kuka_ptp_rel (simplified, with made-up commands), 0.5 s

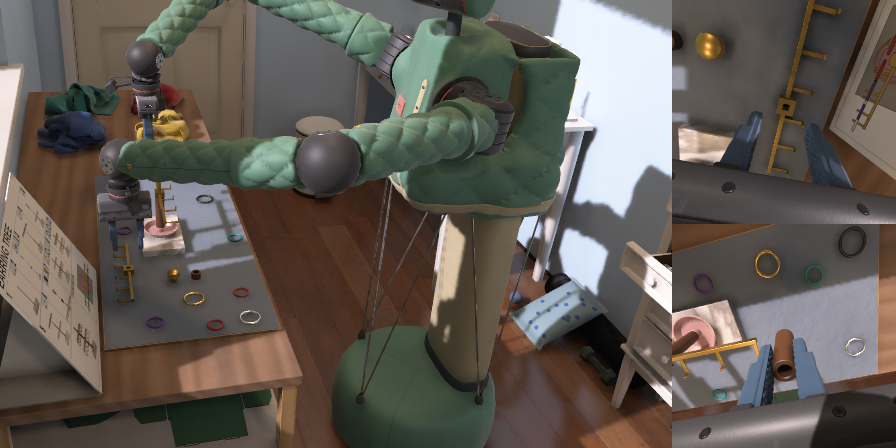R joints 114 35 -118 99 107 -74 -123, 809 -143 202, 0 -1 -100, 0 -100 1, 20. L joints 99 35 -111 86 99 -75 -42, 886 187 86, -1 0 -100, 100 -1 -1, 44. Torso joints 619. Base. Camera 933 1677 973, -30 -82 -49, -95 30 8

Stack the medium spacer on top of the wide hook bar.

R: PTP_REL {A1 2.33, A2 -8.04, A3 3.87, A4 -3.65, A5 4.84, A6 -3.17, A7 4.19}
R: GRIP(0.0)
L: PTP_REL {A1 -0.96, A2 -0.23, A3 -0.15, A4 -0.49, A5 -0.66, A6 0.91, A7 -0.11}
